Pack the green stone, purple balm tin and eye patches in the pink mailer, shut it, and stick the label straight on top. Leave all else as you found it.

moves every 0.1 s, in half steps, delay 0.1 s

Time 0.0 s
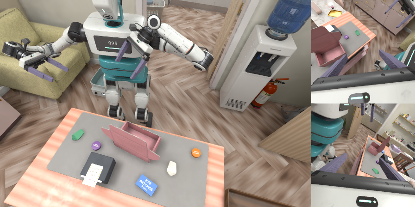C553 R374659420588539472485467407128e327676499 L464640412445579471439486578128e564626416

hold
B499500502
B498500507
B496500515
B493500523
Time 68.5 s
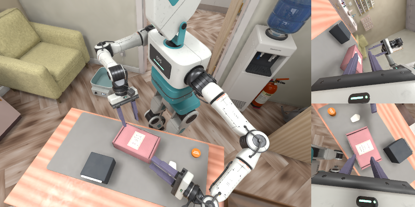C553 R473676357517593467416496446058e434635445 L500677307422510562513406532040e603647317

R494488511
hold
hold
hold
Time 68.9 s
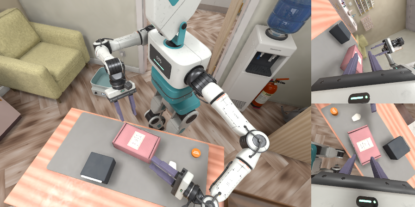C553 R472672360517593467416496445058e432634447 L500677307422510562513406532040e603647317

hold
hold
hold
hold
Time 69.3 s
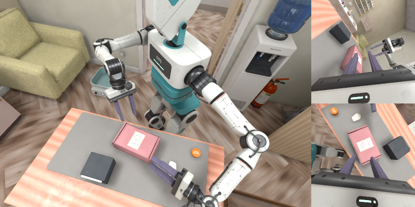C553 R472672360517593468416496445058e432634447 L500677307422510562513406532040e603647317

hold
hold
hold
hold
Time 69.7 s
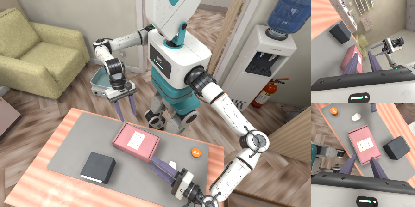C553 R472672360517593468416496445058e432634447 L500677307422510562513406532040e603647317

done
